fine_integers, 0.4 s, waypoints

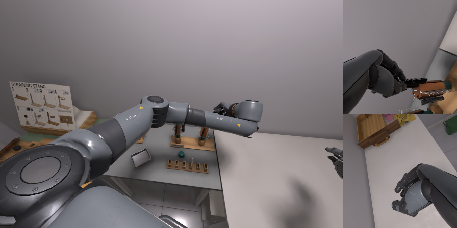R 576 -396 341, 79 31 -54, -8 -81 -58, 17, tips 17 30 124, 25 64 124, 6 63 124, -13 40 66. L 637 28 274, -8 55 -83, -99 -13 1, 2, tips 17 -39 124, 25 -58 124, 6 -57 125, -14 -43 57. Base. Camera 123 36 757, 64 32 -70, 44 -90 0
57595,-39625,34086,-23286,4636,-11008,1722,1659,2981,12379,2505,6387,12427,560,6319,12440,-1309,4008,6642,63673,2838,27439,-20250,17818,6176,170,1672,-3921,12376,2451,-5818,12440,560,-5663,12462,-1354,-4266,5659,0,0,0

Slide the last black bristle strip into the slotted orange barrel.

57586,-39627,34068,-23286,4635,-11008,1735,1729,3005,12376,2487,6394,12425,560,6309,12438,-1321,3995,6612,63705,2904,23684,-20248,17818,6171,0,1770,-4672,12156,2449,-5451,12306,560,-5334,12333,-1346,-4276,5662,7,-1,-3
